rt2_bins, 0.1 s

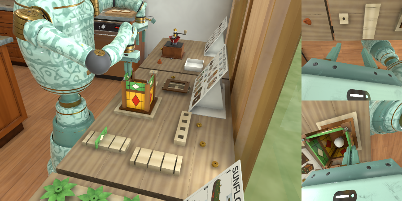R 359 15 987, -1 -1 -100, -100 0 1, 3. L 305 401 1041, 2 1 -100, -24 -97 -1, 64. Base. Camera 736 -993 1468, -21 83 -51, 97 26 3

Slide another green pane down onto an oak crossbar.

0 128 128 122 130 127 128 255 128 128 128 128 128 128 106 128 128 128
